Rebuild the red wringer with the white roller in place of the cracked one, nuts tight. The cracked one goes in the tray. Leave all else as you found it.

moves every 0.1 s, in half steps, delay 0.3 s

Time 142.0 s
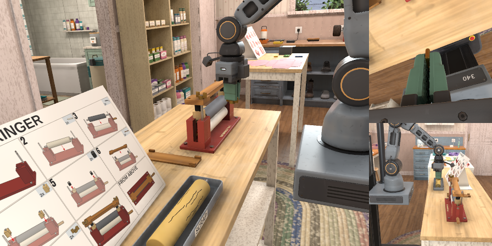C520 R532560471500600500563500578004e595467438

R498480610
R500496614
R498504615
R499506616
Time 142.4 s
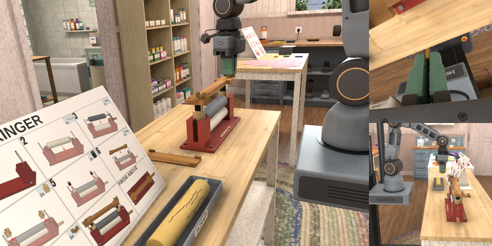C520 R532546488500600499563501578004e596467440

R499506616
R501506616
R499506616
R499506616
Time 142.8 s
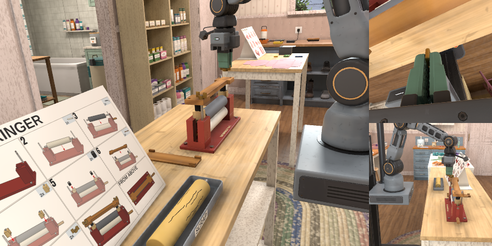C520 R532545512500600499563501578004e587470452

R499506616
R500510609
R501526576
R499540538
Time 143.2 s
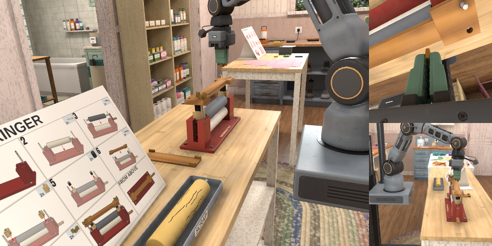C520 R533545536500600499563500578004e580478467

R498532514
hold
hold
hold
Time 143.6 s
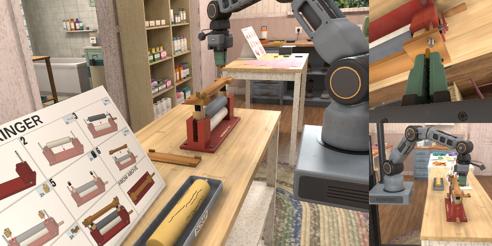C520 R533550549500600500563500578004e576487479

R497514503
R499526503
R499532503
R499528503
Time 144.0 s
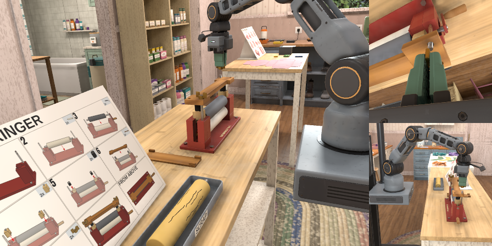C520 R533550550500600500563500578004e576487479

R499524503
R499520503500508500500
R499514503500544500500
R501506502500582500500
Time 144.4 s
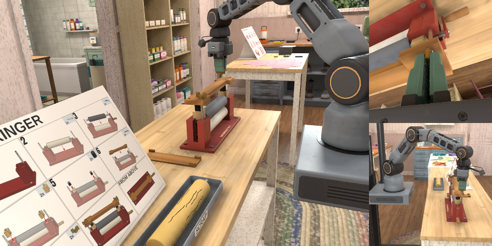C520 R533556550500600500563500578004e576488480

R501506502500600500500
R500506500500604500500
R500506500500604500500
R500506500500604500500
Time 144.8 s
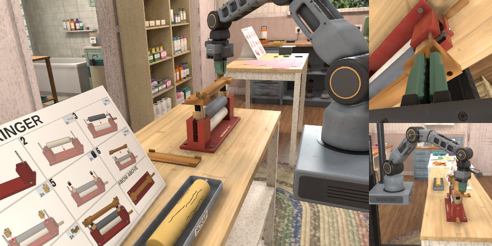C520 R533558550500600500589500546004e575489480

R500506500500606500500
R500506500500596500500
R500506500499560498500
R498506501499522498500
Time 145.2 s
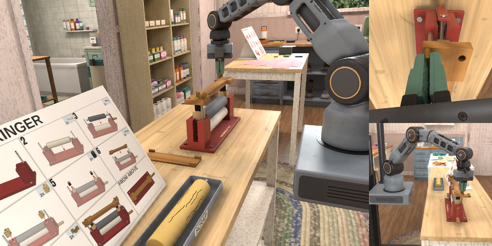C520 R533558550500600501595500469004e575488480

hold
hold
R499504503500500500500
hold
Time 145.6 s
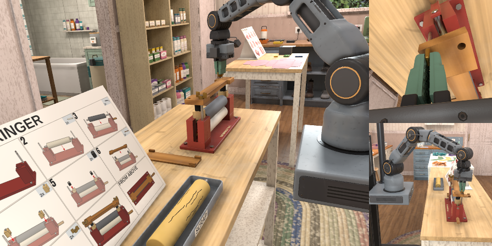C520 R533558550500600500578500437004e575489481

hold
hold
R499504503500500500540
R499504503500500500540
R499504503500500500540
R499504503500500500540
R499504503500500500540
R499502503500500500533
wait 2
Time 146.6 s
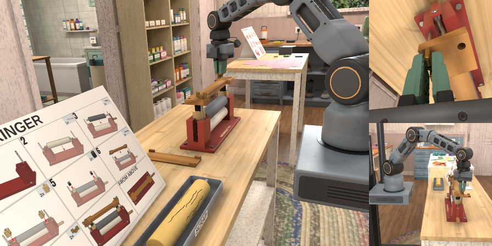C520 R533558550500600500578500437013e575489481

hold
hold
R496504502
R483502492500492500500
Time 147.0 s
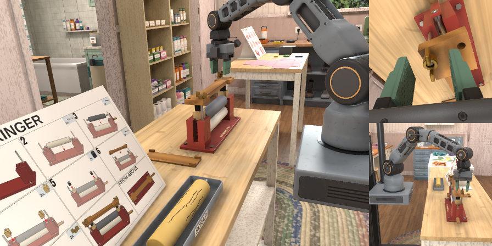C520 R533557550500600501578500437046e575488480

R466500482500482500500
R459500481499478498500
R463504486497478499500
R466506497498478501500
R468504512500478500500
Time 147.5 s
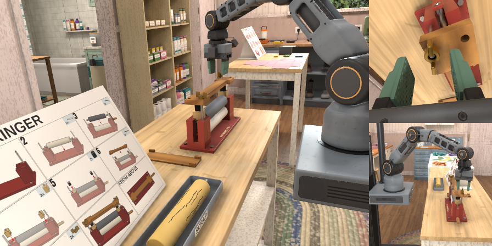C520 R529557548500600501582501442046e574488479

R476504524500478500500
R490504531500478500500
R503504536501478502500
R509504540501478502500
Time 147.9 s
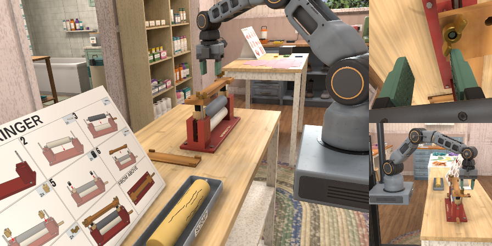C520 R522557546501600500590500457047e570491480

R510504542500478500500
R511506539500478500500
R516504526500478500500
R525504511500480500500
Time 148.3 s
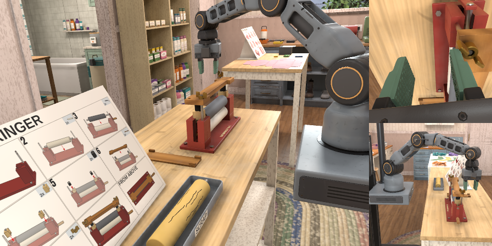C520 R521557553500600500596500473046e569496485

R532504499500478500500
R532504488500478500500
R522504475499478498500
R510502463499478498500
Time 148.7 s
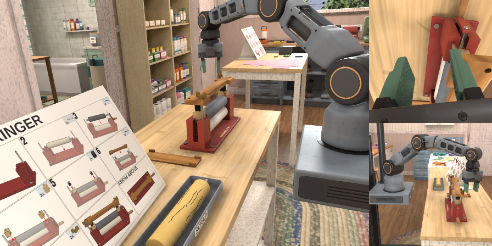C520 R525557558500600500599500489045e570499488

R504502455499478498500
R505502452500478500500
R502502455500478500500
R500504461498478501500
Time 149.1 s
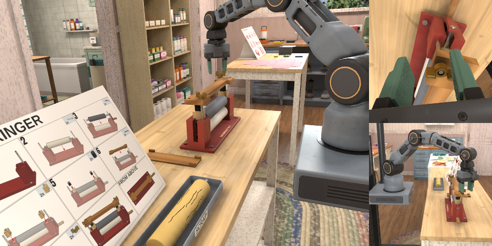C520 R530557553500600500600500506046e573492483

R487504471497478499500
R473504479499478498500
R468504492500480500500
R469504503498480501500
